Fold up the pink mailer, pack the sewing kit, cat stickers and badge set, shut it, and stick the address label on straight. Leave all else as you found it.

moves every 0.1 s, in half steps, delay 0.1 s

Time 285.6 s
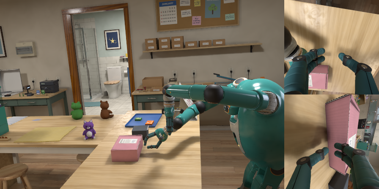C512 R493668661418557509443418505013t500484646i512515647m488514646e588627713 L527633622496600500489500401035t500527646i512475647m488475647e577571564

hold
R519462515489500492500t500492500i500508500m500509500 L510490506503486494500t500502500i500497500m500497500e504490503
R539424527481498485500t500487500i500513500m500513500 L521480509507472487500
R546408535479498482500m500512500e499464580 L525474514509468486500
R548414536478500480500e500466572 L525480514509468484500
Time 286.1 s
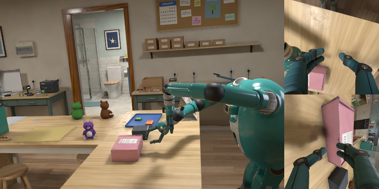C512 R499657665422563503438423512030t500475646i512523647m488523646e588625721 L530630623502600503503503400038t500528646i512473647m488473647e578569564

R547414538478500480500e504468568 L522478511509468484500
R550418544478498480500e510470567 L522476511510468485500
R554428555479498482500e520476573 L524476512509468486500
R558442567479500482500e527484576 L525478514508468485500
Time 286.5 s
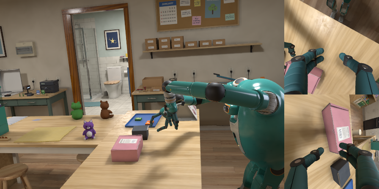C512 R508642672431572493429434522039t500471646i512527647m488527646e589618736 L535626626510599511524509403039t500529646i512472647m488472647e578568563

R558454576482500483500e535490579 L524478512509468484500
R555464579483500484500e542492580 L524480512509468484500
R556464581483500484500 L524476512510468485500
R556466581483500484500 L524478512510468485500
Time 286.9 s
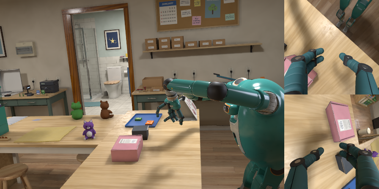C512 R520632687440578483421446530039t500471646i512528647m488528647e596615753 L540621629517596521548511413039t500529646i512472647m488472647e580567560

R557468583483498484500 L526478511509468484500
R557470583482498483500 L526478511508468485500
R557468583482500483500 L524478512508468485500
R556466581483500484500 L524478512510468485500e517488480
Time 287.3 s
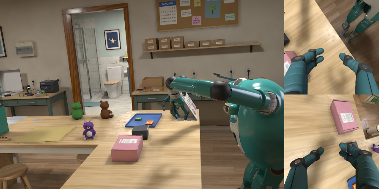C512 R533625704449581472416460536039t500471646i512528647m488528647e608614768 L546616632521592532569510428039t500529646i512472647m488472647e583566556

R556468581483500484500 L526478511510468485500
R556468581483498484500 L526478511509468484500
R556470581483498484500 L524480512509468484500
R556470581483500484500 L524478512510468485500
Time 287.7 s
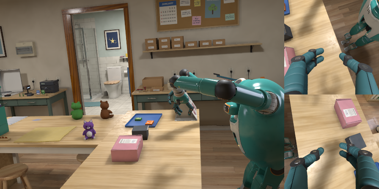C512 R547617724460582459411477540039t500471646i512528647m488528647e622611779 L552611635521587545586505450039t500529646i512472647m488472647e586564551

R556468581483500484500 L526478511510468485500
R556468581483498484500 L526478511509468484500
R555470579484498483500 L526478511508468485500
R555470579484500483500 L527478513508468485500
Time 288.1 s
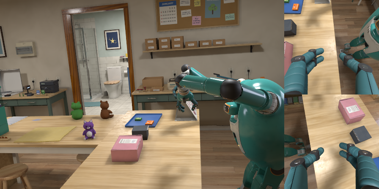C512 R559610741469580448410492542039t500471646i512528647m488528647e635608786 L557606638518581556596498473039t500529646i512472647m488472647e591563546

R555468579483500484500e553464519 L527478513510468485500
R555470579483498484500e559448518 L526478511510468485500e529486478
R555470579484498486500e552442513 L526478511510468485500
R558468580484500486500e545446508 L527476513510468485500
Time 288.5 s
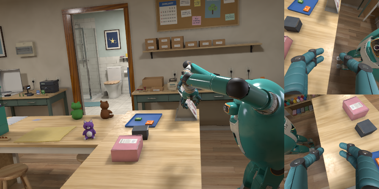C512 R572603758478576438409508541039t500471646i512528647m488528647e646600790 L563601641511575565599488496039t500529646i512472647m488472647e597561541

R558470580484500483500e529456503 L526480511509468484500
R552474572485498485500e512462501 L523482510508472485500
R531484545491498491500 L513488507504482491500
R510494515
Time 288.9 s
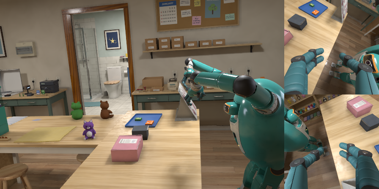C512 R583596774486570430411522539039t500471646i512528647m488528647e654590791 L568597644504570572596477517039t500529646i512472647m488472647e603558537

R500500500501500497500 L500500500
hold
hold
R500502500 B500499499
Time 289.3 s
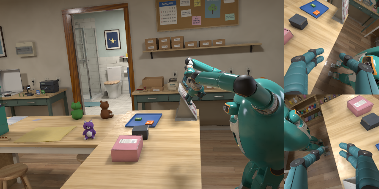C512 R584596775487570429411523539039t500471646i512528647m488528647e653589791 L568596644503569572596477518039t500529646i512472647m488472647e603558536

B500497499
B500494500
B500492500
B501489499
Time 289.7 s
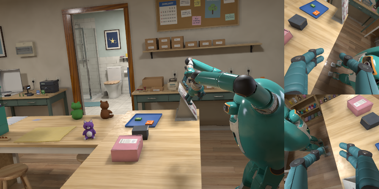C512 R584596776487570430411523539039t500471646i512528647m488528647e654590793 L569596645503569572596477518039t500529646i512472647m488472647e603558538

B501487499
B501485499
B500483499
B500480499
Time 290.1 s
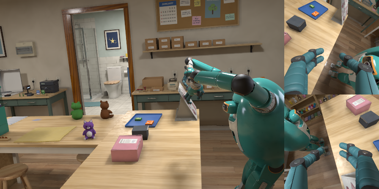C512 R585596783487570430411523540039t500471646i512528647m488528647e654590798 L569596652504569572596477517039t500529646i512472647m488472647e603558543

B501478499
B501476498
B501475498
B501473498
